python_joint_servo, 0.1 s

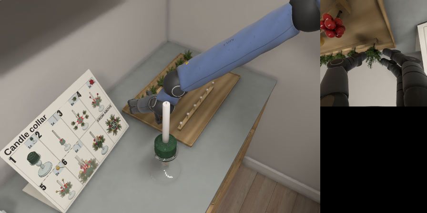R joints 71 49 -108 83 -28 -54 54, 933 -533 66, 62 -45 -64, 59 81 1, 39, tips 0 -30 176, 15 33 178, -15 31 178. Torso joints 919. Base. Camera 483 142 898, 32 -60 -73, -88 -47 0
arm.servo_j([1.239, 0.858, -1.890, 1.448, -0.492, -0.935, 0.941])
arm.gripper.move(0.039)
arm.move_thumb(0.000, -0.030, 0.176)
arm.move_index(0.015, 0.033, 0.178)
arm.move_middle(-0.015, 0.031, 0.178)
torso.move(0.919)
base.move(0.000, 0.000, 0.000)

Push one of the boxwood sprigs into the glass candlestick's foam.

arm.servo_j([1.251, 0.869, -1.881, 1.468, -0.517, -0.940, 0.950])
arm.gripper.move(0.024)
arm.move_thumb(0.000, -0.026, 0.175)
arm.move_index(0.015, 0.028, 0.176)
arm.move_middle(-0.015, 0.028, 0.176)
